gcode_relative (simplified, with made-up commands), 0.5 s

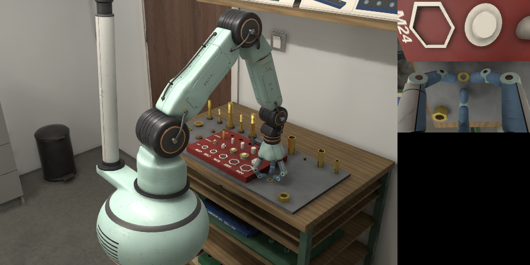R 418 -48 847, 1 0 -100, 87 -49 1, 27, tips 0 -22 133, 19 11 133, -19 11 132. Base. Camera -627 -891 1681, 58 69 -44, 76 -65 -3

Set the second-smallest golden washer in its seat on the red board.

G91 G1 X-0.3 Y-0.2 Z-4.7 A0.0 B0.0 C0.0 S31.0
M100 (thumb) 0.0 -1.5 0.3
M100 (index) 1.1 0.7 0.3
M100 (middle) -1.7 0.6 0.4
